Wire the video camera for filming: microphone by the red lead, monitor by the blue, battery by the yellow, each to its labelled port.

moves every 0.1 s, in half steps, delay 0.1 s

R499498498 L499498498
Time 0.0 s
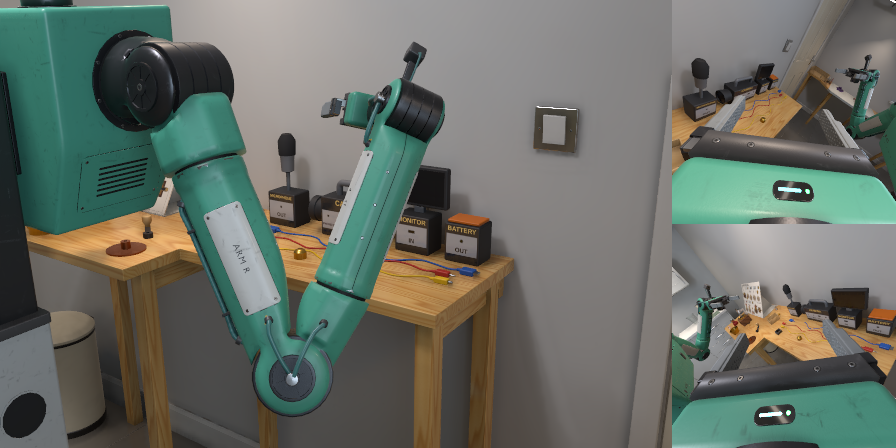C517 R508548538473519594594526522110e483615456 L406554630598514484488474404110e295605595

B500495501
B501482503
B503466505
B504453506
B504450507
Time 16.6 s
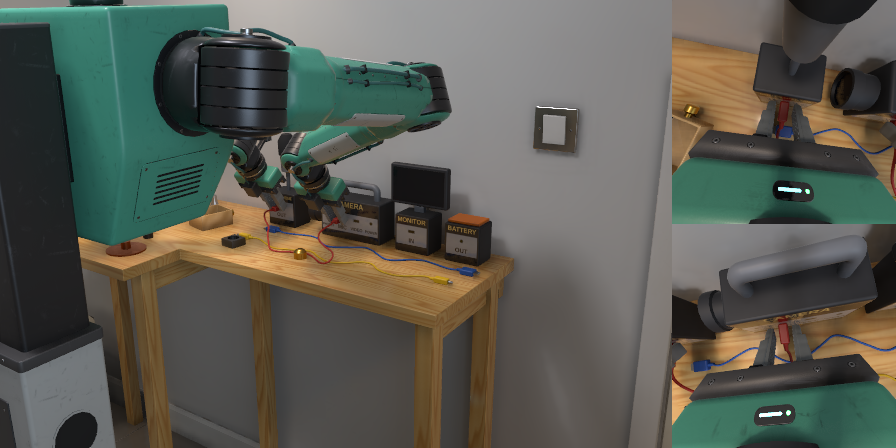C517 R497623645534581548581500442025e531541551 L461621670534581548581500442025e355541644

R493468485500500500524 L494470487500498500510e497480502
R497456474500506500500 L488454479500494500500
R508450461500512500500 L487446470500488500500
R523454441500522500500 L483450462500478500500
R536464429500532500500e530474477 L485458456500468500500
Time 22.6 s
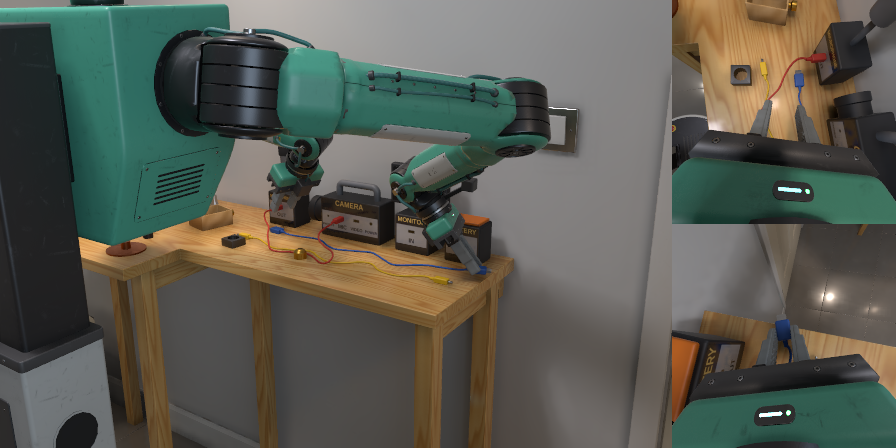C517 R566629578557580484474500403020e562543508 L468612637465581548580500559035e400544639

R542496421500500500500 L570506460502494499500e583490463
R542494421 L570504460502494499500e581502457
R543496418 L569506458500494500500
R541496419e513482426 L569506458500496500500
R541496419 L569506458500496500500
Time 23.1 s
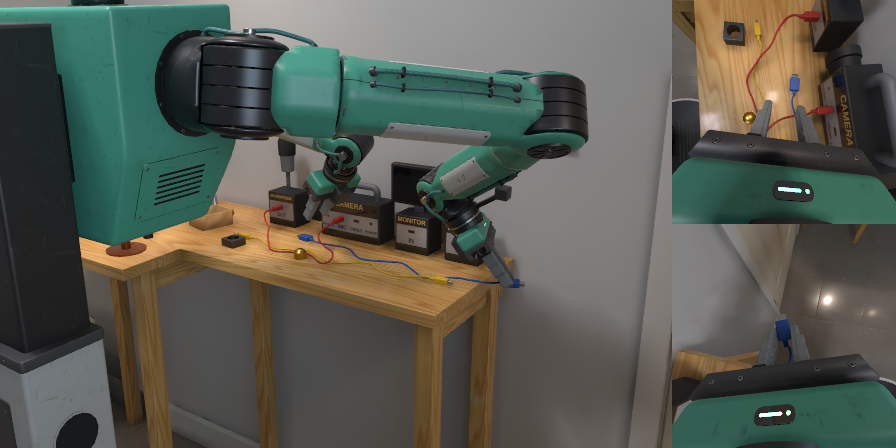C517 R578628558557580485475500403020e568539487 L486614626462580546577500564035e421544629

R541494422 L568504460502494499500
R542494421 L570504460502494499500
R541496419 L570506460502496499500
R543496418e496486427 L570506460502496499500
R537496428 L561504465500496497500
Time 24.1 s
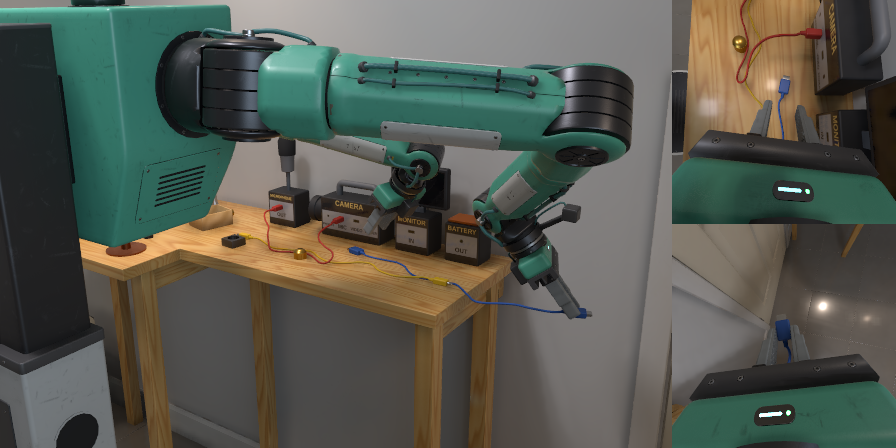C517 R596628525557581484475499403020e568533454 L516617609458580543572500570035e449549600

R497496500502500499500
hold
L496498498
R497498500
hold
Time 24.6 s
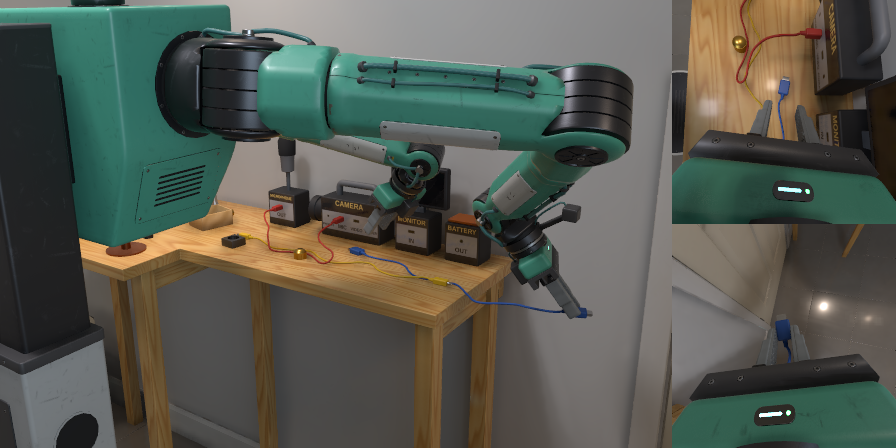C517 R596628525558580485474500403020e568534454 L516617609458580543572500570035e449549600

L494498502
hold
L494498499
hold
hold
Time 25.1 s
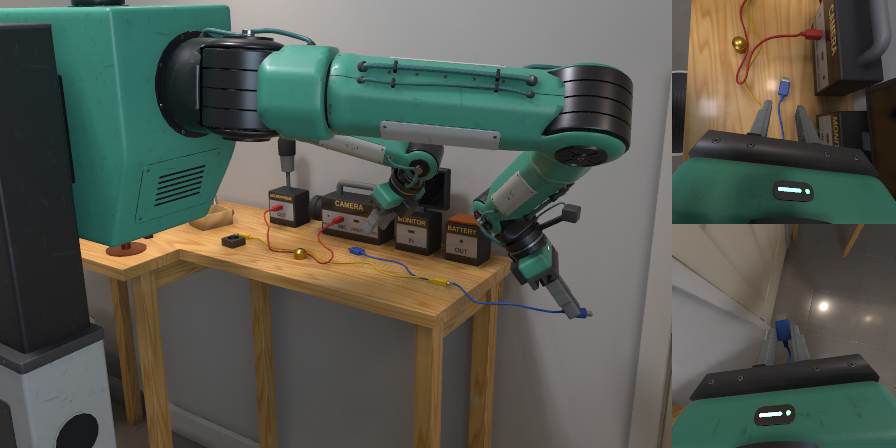C517 R596628525558580485475500403020e568534454 L516617609458580543572500570035e449549600

L488508507
L480518516500502500500
L470530526500504500500
L463538531500504500500
L460542534500504500500
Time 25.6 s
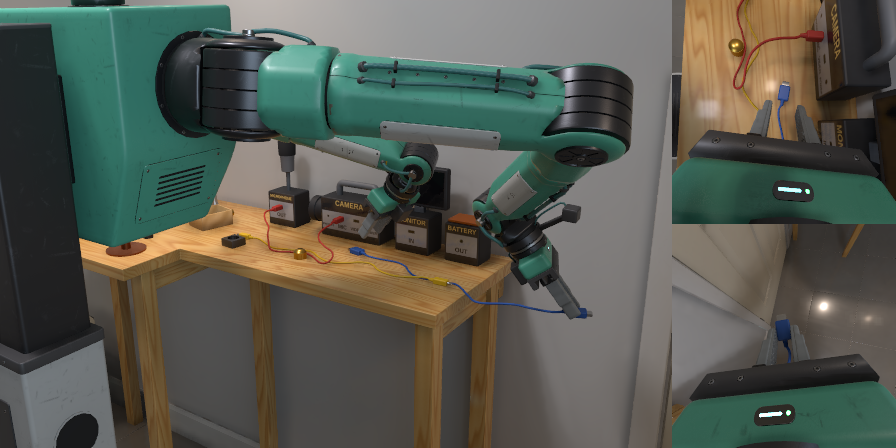C517 R596628525558580485475500403020e568534454 L513621612459580544573500569035e446551603

L467540529
L480532516
L491524505
R497498500 L497520500
L497518500
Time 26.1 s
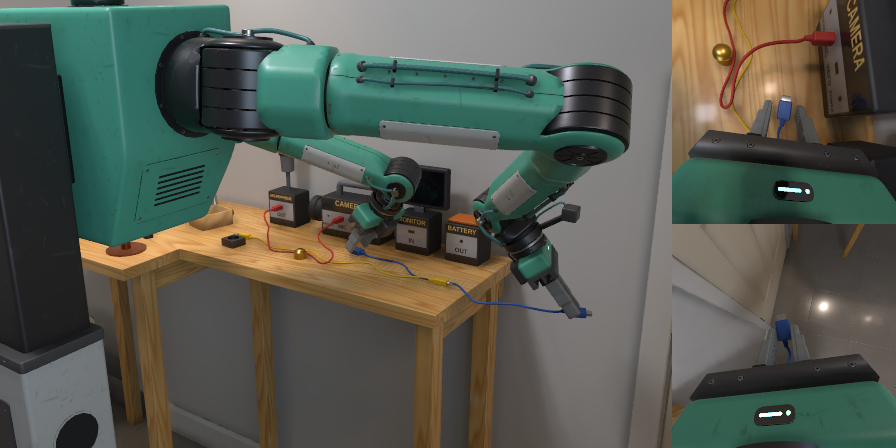C517 R596628525558580485475500403020e568534454 L507631618459580544574500568035e441555608

L497510500
hold
L497504500
hold
L497504500499500498465
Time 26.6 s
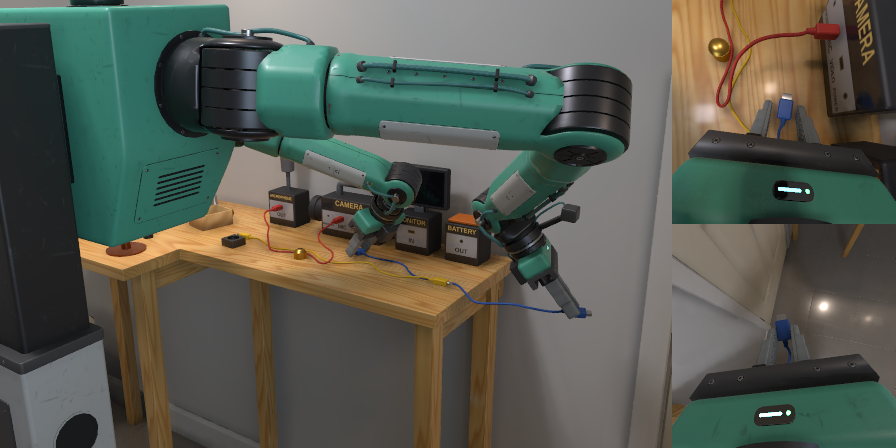C517 R596628525558580485475500403020e568534454 L507633618459580545574500568035e442556606

hold
hold
hold
R497496502 L497502502
R488484514500494500500 L497490502502504499500
R477470529500488500500 L497474502502508499500
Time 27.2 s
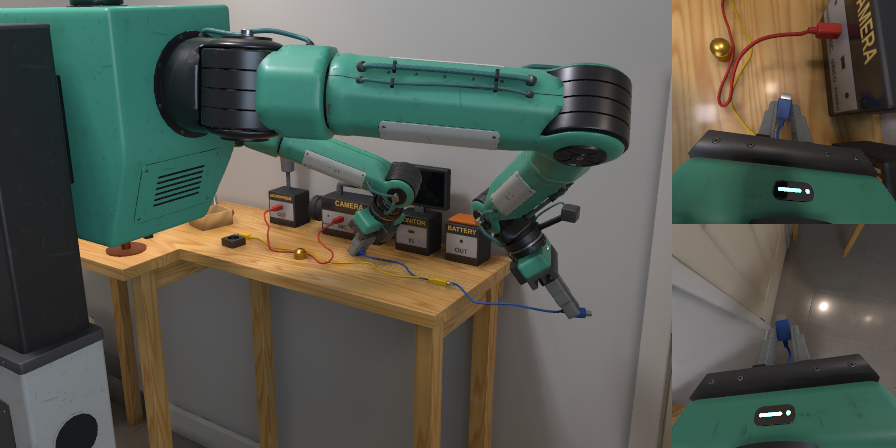C517 R596628525558580485475500403020e568534454 L507633618459580544574501567020e442556606

R461452544500482500500 L494456502500514500500
R448440556500476500500e505482519 L487446500499522498500
R439436565500472500500e506478531 L480446500500532500500
R438442567500470500500 L478452502500536500500
R435454566500470500500 L478454502498536501500
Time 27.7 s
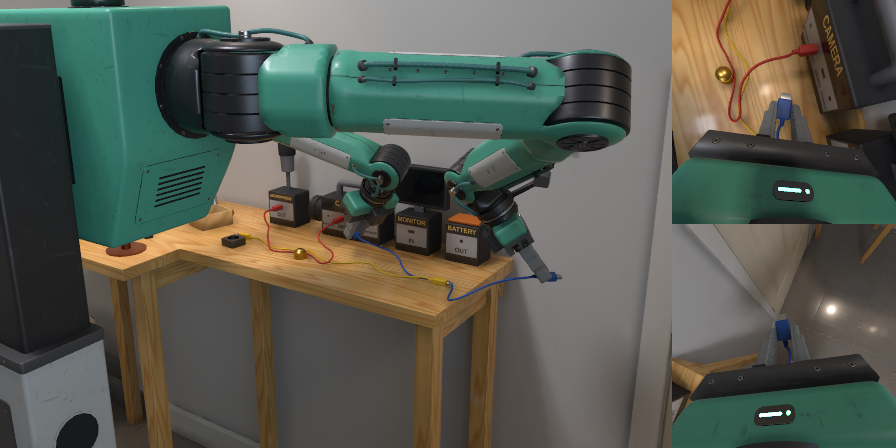C517 R585615539559580497494500400020e569530457 L505622618470580552586499551020e437549615

R431464564500468500500 L480456500498536501500
R425474564500468500500 L479460499500538500500
R420482563500466500500e504496553 L480468500500538500500
R416492561500466500500e503496559 L480476503498538501500
R413496561500464500500e501496563 L482484504500536503500
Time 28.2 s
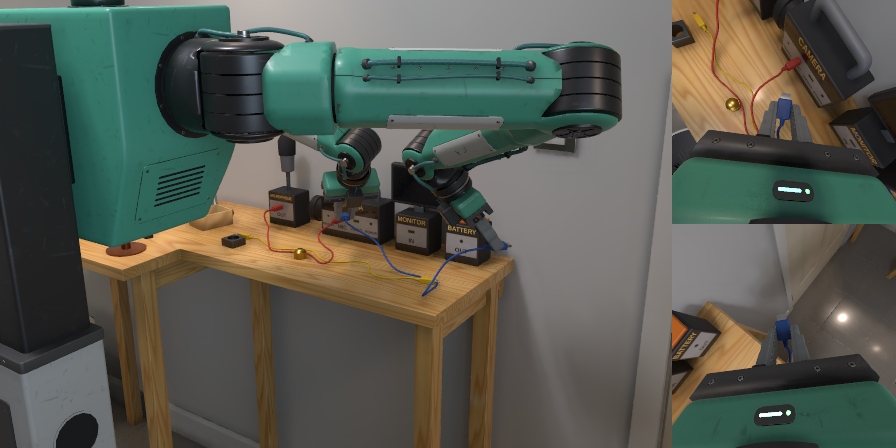C517 R566608556558580513523500403020e570528468 L500612619489580559598499520020e427539626

R413502561500464500500e498506565 L484492505500536500500
R415502564502464499500e496508566 L487498506500538500500
R418506567501466502500e493508572 L485506507500538500500
R422512569501466502500e490506574 L485514507500538500500
R427516572500466500500 L486518508500538500500
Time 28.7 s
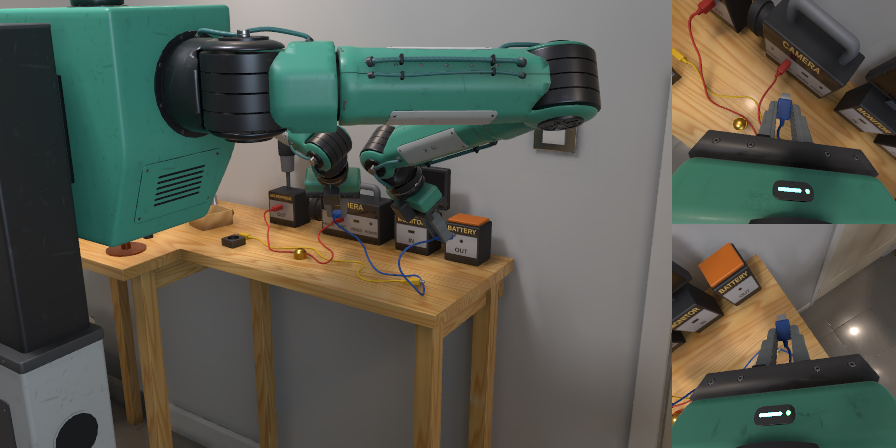C517 R545609572551581531552500415020e569529485 L497612620509580560599500486020e418533632

R430522576500466500500 L488518507500538500500
R435528579500468500500e479520577 L487520506498536501500
R439530581503468500500e477516574 L488516507497536500500
R445530579503470500500e474514571 L490516510500534500500
R456528573500474500500 L496516514500530500500
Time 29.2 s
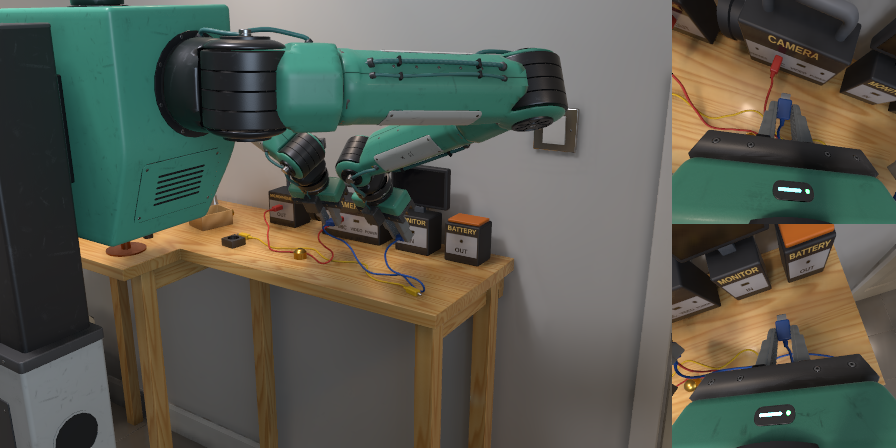C517 R528616593540580544575500434020e564533505 L494617623527580553589500454020e408532637

R480522559500484500500 L506516521500520500500
R506516546501492502500 L514516527499512498500
R519510531 L517512528e506502498
R515506519 L514506522e506500498
R506502508 L509500511
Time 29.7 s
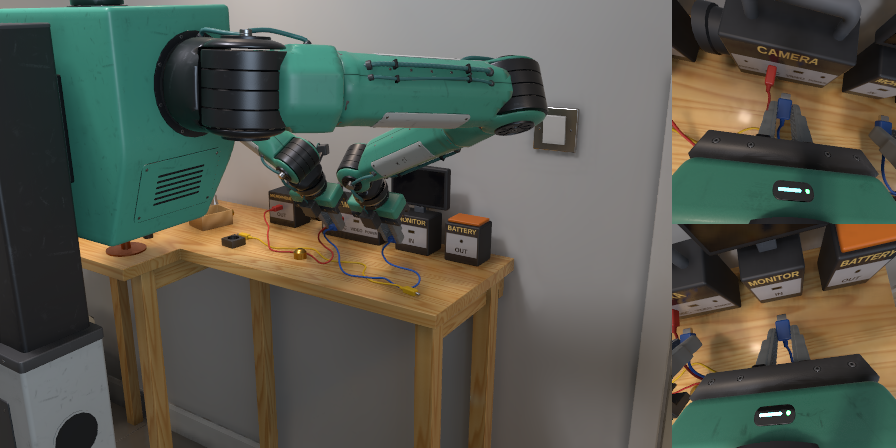C517 R527622606534581548581500442020e560536514 L497621629535580549582499443020e404532639

hold
R497498500
hold
hold
hold
R500498497 L500498497
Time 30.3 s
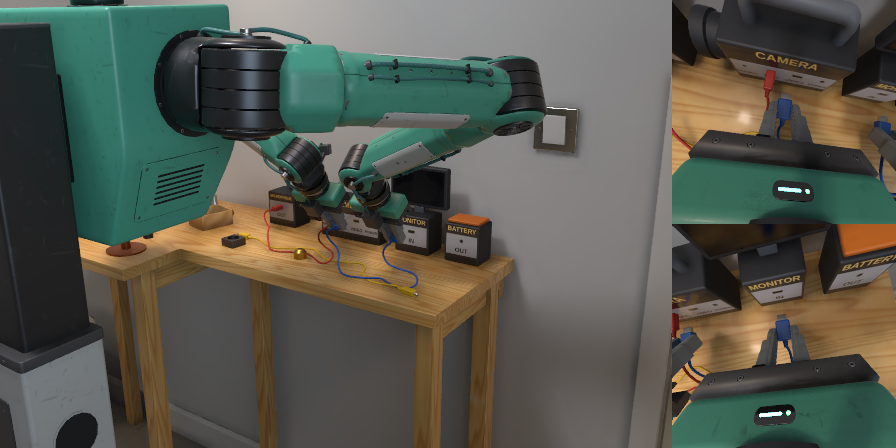C517 R527622607534581548581500442020e560536515 L498621630535580549582499443020e404533639

hold
L500498497
R498498497
hold
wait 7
R503498508 L505498503501502502500
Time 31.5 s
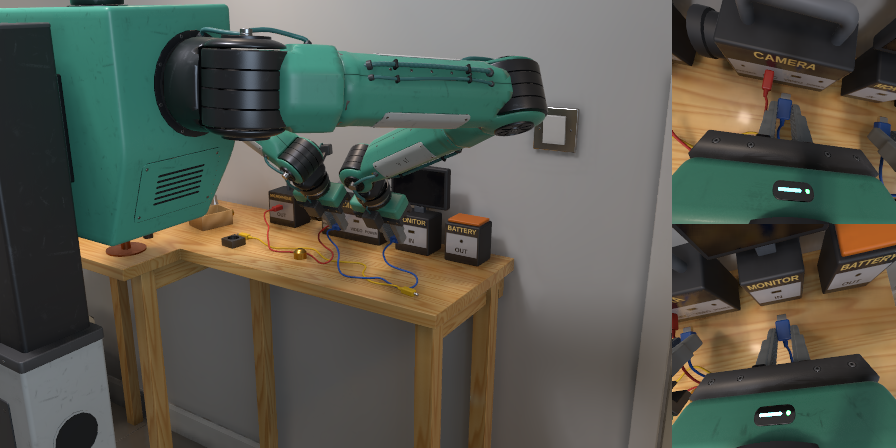C517 R528622607534581548581500442020e560536514 L498621630535580549582499443020e405533639

R509500518 L515498509
R516500530e490498520 L525498516500502500500
R521500537e489496524 L529498518
R519498531 L522496518502502499500
R513498520 L514496514
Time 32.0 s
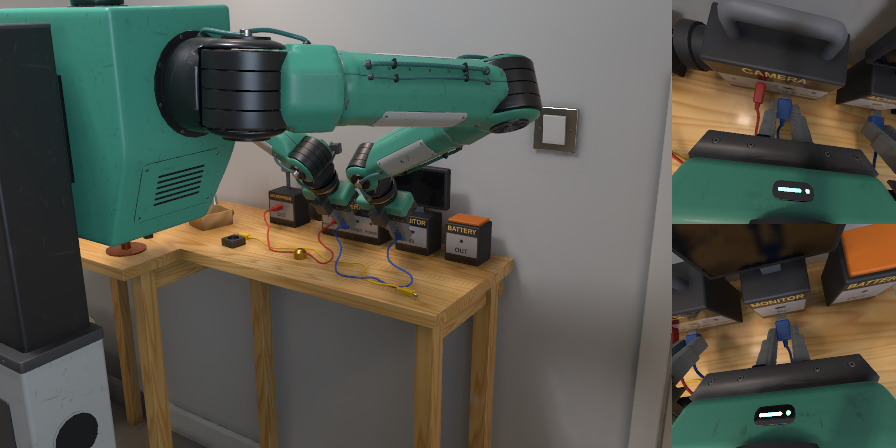C517 R532622613534581548581500442020e559535517 L504622633535580549581500442020e407533637

R508496514 L507496512
R507498512 L506498511
R507498512 L506498511
hold
hold
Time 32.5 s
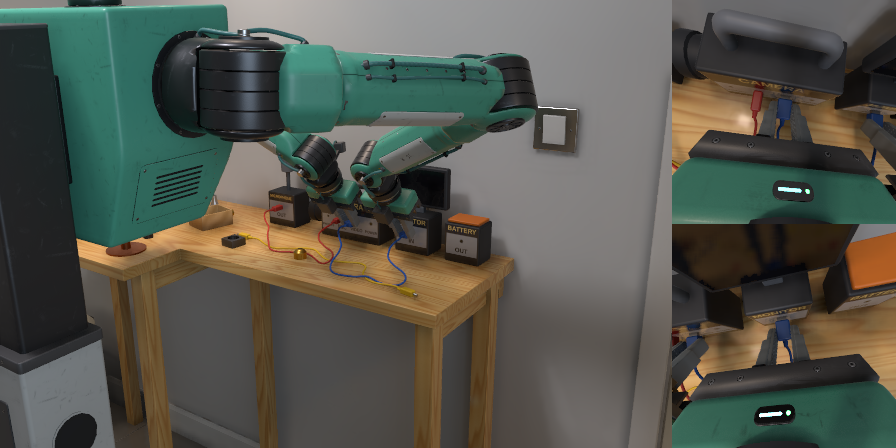C517 R533622615534581547581500442020e558535519 L505621635535580548581500441020e408533637

hold
R507498512 L507498512
R511498517 L511498517
R513498520 L513498520
R516500523 L516498523
R512498519 L512498519
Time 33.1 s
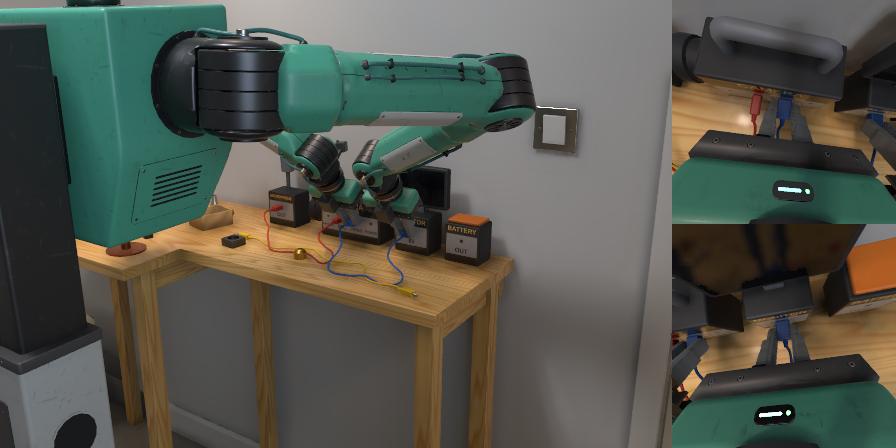C517 R534622616534582547581500442020e558536519 L506622636534581548581500441020e409534637

R511498517 L511498517502500496500
R505498509 L503498508e500498500
R499498498 L499498498e498494501
R498498497 L498498497
L498498497
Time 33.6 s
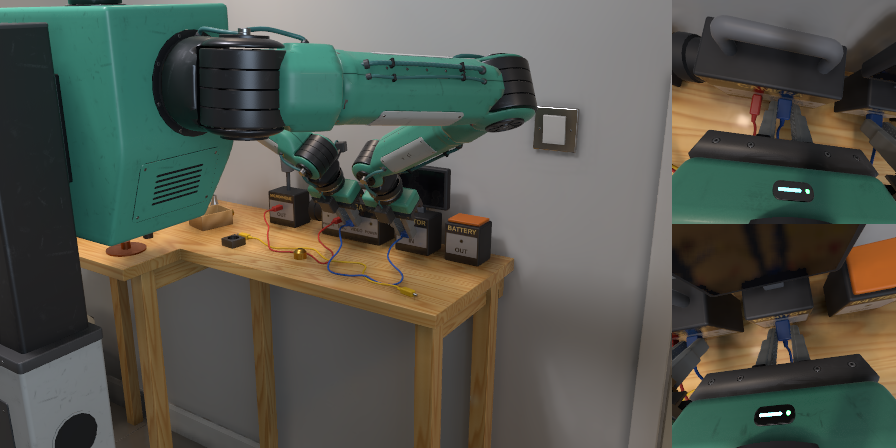C517 R534622616534581548581500442020e558536519 L506622636535580548581500441020e409533637

hold
hold
R498498501 L500498500
R500498503502500499512 L501498502500500500512
hold
R501498502500500500500
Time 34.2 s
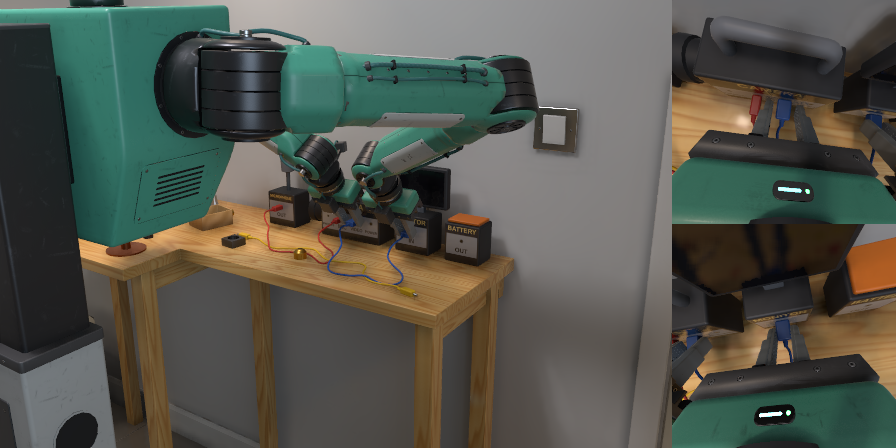C517 R534622617535580548581500442029e558536519 L506621636535580549581500441032e408533637

hold
R498494497 L496496498
R492482493 L493484495
R490470487500500500496e503478498 L490470490500500500496
R490456477500506500500 L479458489500496500500
